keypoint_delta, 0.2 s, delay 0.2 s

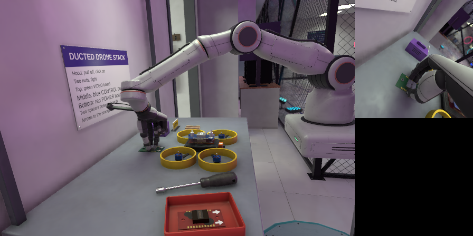R -142 331 864, 1 100 3, 26 -3 97, 29, tips 21 41 177, 34 91 178, 9 91 178, -14 57 94, -30 56 85. Base. Camera 1215, -2 25 97, 100 8 0

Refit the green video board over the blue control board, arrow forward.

R500500500504500515496501485t501508498i500498499m499497499r500500496l501500496 B500500500
